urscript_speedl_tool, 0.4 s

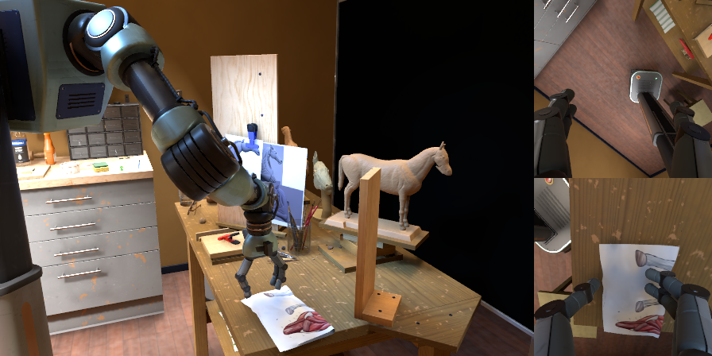R -19 517 919, 3 100 2, 85 -3 52, 62, tips 0 -41 146, 12 38 146, -12 38 146. L -686 56 1292, 0 100 0, 90 0 -43, 126, tips 0 75 145, 12 -74 147, -12 -74 147. Camera 1353, 0 25 97, 100 1 0

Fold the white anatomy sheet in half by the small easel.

speedl(in_tool([0.001, -0.006, 0.010, 0.04, 0.00, 0.07]), a=5) # right
rq_move(159) # right
set_thumb([0.000, 0.017, 0.000]) # right
set_index([0.000, -0.014, 0.000]) # right
set_middle([0.000, -0.014, 0.000]) # right
speedl(in_tool([0.000, 0.000, 0.000, 0.00, 0.00, 0.00]), a=5) # left
rq_move(0) # left
set_thumb([0.000, 0.000, 0.000]) # left
set_index([0.000, 0.000, 0.000]) # left
set_middle([0.000, 0.000, 0.000]) # left
